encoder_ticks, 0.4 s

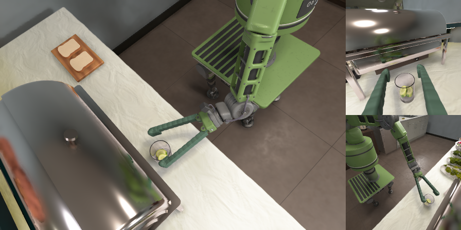R joints 67 81 77 -128 59 -19, 193 -841 125, -35 -89 -27, -93 37 0, 106. Torso joints 96. Camera 507 -902 927, -41 21 -89, 66 74 -14
2810,2964,2919,592,2716,1835,106,96

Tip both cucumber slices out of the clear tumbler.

2808,3006,2876,601,2717,1832,106,96
